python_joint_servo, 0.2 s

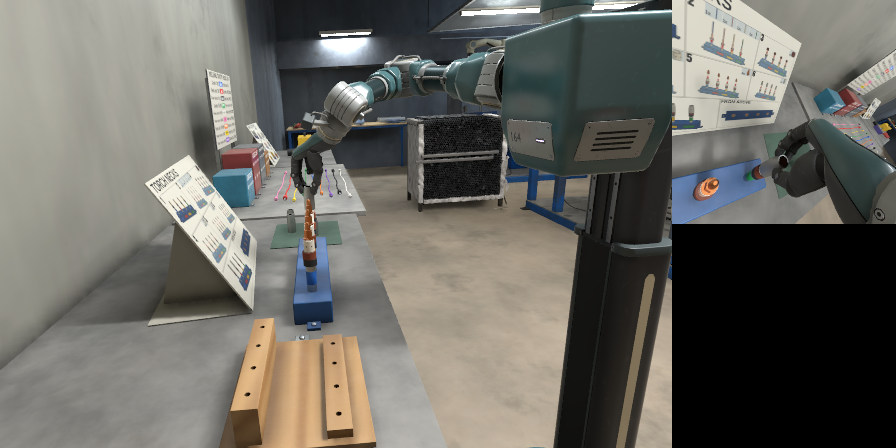R joints 107 70 -115 129 -130 90 -76, 469 -300 984, 2 -6 -100, 73 -68 6, 14, tips 16 32 124, 24 61 125, 7 61 125, -10 43 56, -22 42 51. Torso joints 701. Base. Camera 471 667 1180, -6 -96 -29, -100 8 -5
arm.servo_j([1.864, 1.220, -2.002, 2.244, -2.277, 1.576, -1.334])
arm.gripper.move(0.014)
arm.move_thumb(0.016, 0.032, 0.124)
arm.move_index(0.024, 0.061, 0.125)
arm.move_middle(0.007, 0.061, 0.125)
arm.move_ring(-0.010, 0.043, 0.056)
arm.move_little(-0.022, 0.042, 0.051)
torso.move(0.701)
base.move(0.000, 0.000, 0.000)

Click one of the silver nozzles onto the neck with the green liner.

arm.servo_j([1.843, 1.216, -2.012, 2.239, -2.299, 1.561, -1.319])
arm.gripper.move(0.001)
arm.move_thumb(0.019, 0.059, 0.113)
arm.move_index(0.022, 0.048, 0.120)
arm.move_middle(0.005, 0.045, 0.118)
arm.move_ring(-0.010, 0.044, 0.056)
arm.move_little(-0.021, 0.041, 0.052)
